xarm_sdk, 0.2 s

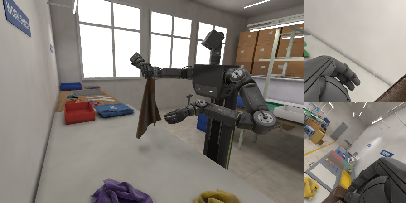R 579 -18 443, 3 50 -87, 4 87 50, 0, tips 16 37 103, 17 49 106, 3 45 104, -10 41 103, -24 43 92. L 520 91 241, 58 -74 -34, -79 -62 0, 34, tips 13 -16 105, 18 -63 105, 3 -63 105, -10 -63 102, -24 -65 92. Base. Camera 987 729 514, -49 -84 -24, -87 49 3
right.set_servo_cartesian([578.8, -18.0, 442.9, 150.1, 0.2, 177.1])
right.set_gripper_position(0)
right.move_thumb(16.1, 36.7, 103.0)
right.move_index(17.1, 49.2, 106.2)
right.move_middle(3.0, 45.0, 104.4)
right.move_ring(-10.2, 40.7, 102.6)
right.move_little(-23.6, 43.2, 92.0)
left.set_servo_cartesian([520.4, 91.1, 241.0, -179.6, -70.2, -52.1])
left.set_gripper_position(364)
left.move_thumb(12.6, -15.7, 104.5)
left.move_index(17.7, -62.6, 105.1)
left.move_middle(3.5, -63.1, 105.3)
left.move_ring(-10.5, -63.3, 102.1)
left.move_little(-23.6, -65.1, 92.0)
base.move(0.0, 0.0, 0.0)

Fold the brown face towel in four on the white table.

right.set_servo_cartesian([578.6, -18.0, 443.1, 150.1, 0.2, 177.1])
right.move_thumb(14.7, 51.7, 95.8)
right.move_index(16.6, 34.5, 100.2)
right.move_middle(3.8, 42.0, 103.0)
right.move_ring(-10.2, 40.6, 102.6)
left.set_servo_cartesian([520.4, 91.0, 241.0, -179.6, -70.2, -52.1])
left.set_gripper_position(365)
left.move_thumb(12.8, -15.6, 104.5)
left.move_index(17.6, -62.7, 105.0)
left.move_ring(-10.5, -63.2, 102.1)
left.move_little(-23.5, -65.7, 92.0)
base.move(0.0, 0.1, 0.0)
